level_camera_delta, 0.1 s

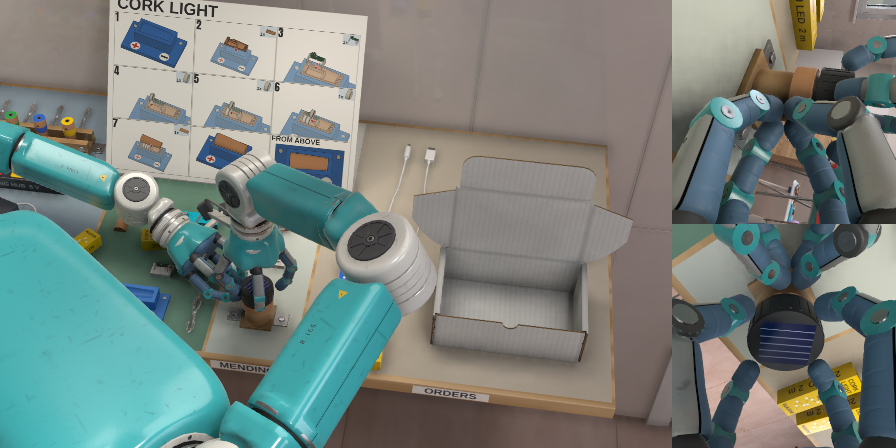R -103 1244 1061, 0 100 1, 99 0 15, 52, tips 0 -32 123, 33 0 124, 0 33 124, -33 0 123. L -131 1282 1088, 76 31 -58, 60 -68 42, 5, tips 0 9 123, 10 0 122, 0 -9 122, -9 0 123. Base. Camera 1320, 1 72 69, 100 -1 0

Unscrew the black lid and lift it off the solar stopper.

R500503499500517500476t500504499i494500498m500493498r506500498 L501501499500500500495t500477483i469500474m500532474r532500473 B500500500
